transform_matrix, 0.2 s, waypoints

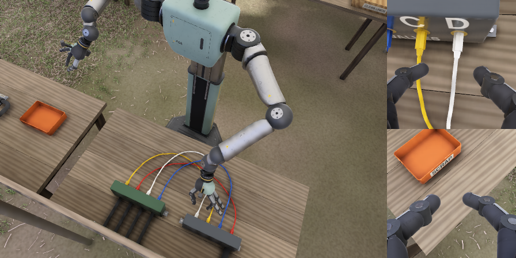R 400 -582 1107, 58 -41 -71, -57 -82 1, 25, tips 0 -22 145, 23 102 129, 0 21 147, -23 101 131. L 637 373 938, 54 20 -82, 13 -98 -15, 51, tips 0 35 145, 23 -101 131, 0 -34 146, -23 -99 132. Base. Camera 949 424 2148, -46 -20 -86, -49 87 6
right matrix: 0.588 -0.568 0.575 0.400 -0.397 -0.823 -0.407 -0.582 0.705 0.011 -0.710 1.107; gripper: 0.025; thumb: 0.000 -0.022 0.145; index: 0.023 0.102 0.129; middle: 0.000 0.021 0.147; ring: -0.023 0.101 0.131
left matrix: 0.834 0.125 0.538 0.637 0.020 -0.980 0.197 0.373 0.552 -0.153 -0.820 0.938; gripper: 0.051; thumb: 0.000 0.035 0.145; index: 0.023 -0.101 0.131; middle: 0.000 -0.034 0.146; ring: -0.023 -0.099 0.132
base: 0.000 0.000 0.000

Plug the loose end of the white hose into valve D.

right matrix: 0.588 -0.568 0.576 0.399 -0.397 -0.823 -0.407 -0.582 0.705 0.010 -0.710 1.108; middle: 0.000 0.020 0.147; ring: -0.023 0.104 0.128
left matrix: 0.834 0.125 0.537 0.610 0.020 -0.980 0.197 0.370 0.551 -0.154 -0.820 0.980; gripper: 0.050; thumb: 0.000 0.036 0.145; index: 0.023 -0.103 0.129; middle: 0.000 -0.034 0.147; ring: -0.023 -0.102 0.129
